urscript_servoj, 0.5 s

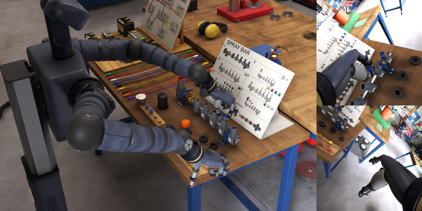R joints 43 124 -68 130 83 -24 20, 334 -469 1022, 0 0 -100, 100 1 0, 96, tips 15 -12 123, 24 105 124, 6 106 125, -10 40 66, -22 39 59. L joints 79 -1 -90 65 53 -57 46, 618 -147 964, 2 -1 -100, -87 49 -2, 6, tips 15 -34 124, 24 -54 125, 6 -56 125, -10 -41 59, -21 -41 53. Torso joints 743. Base. Camera -232 -1348 1985, 35 76 -55, 89 -45 -5
servoj([0.7458, 2.1572, -1.1931, 2.2703, 1.4521, -0.4103, 0.3511]) # right
rq_move(0) # right
set_thumb([0.015, -0.012, 0.123]) # right
set_index([0.024, 0.105, 0.124]) # right
set_middle([0.006, 0.106, 0.125]) # right
set_ring([-0.010, 0.040, 0.066]) # right
set_little([-0.022, 0.039, 0.059]) # right
servoj([1.3798, -0.0253, -1.5631, 1.1412, 0.9252, -0.9971, 0.8091]) # left
rq_move(238) # left
set_thumb([0.015, -0.034, 0.124]) # left
set_index([0.024, -0.054, 0.125]) # left
set_middle([0.006, -0.056, 0.125]) # left
set_ring([-0.010, -0.041, 0.059]) # left
set_little([-0.021, -0.041, 0.053]) # left
set_torso([0.743])
set_base([0.000, 0.000, 0.0000])

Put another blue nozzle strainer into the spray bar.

servoj([0.7459, 2.1577, -1.1930, 2.2703, 1.4536, -0.4101, 0.3498]) # right
set_index([0.023, 0.106, 0.124]) # right
servoj([1.3783, -0.0261, -1.5644, 1.1407, 0.9248, -0.9974, 0.8094]) # left
rq_move(197) # left
set_thumb([0.015, -0.029, 0.124]) # left
set_index([0.024, -0.065, 0.125]) # left
set_middle([0.006, -0.067, 0.126]) # left
set_ring([-0.010, -0.040, 0.064]) # left
set_little([-0.021, -0.040, 0.058]) # left
set_base([0.000, 0.000, 0.0001])
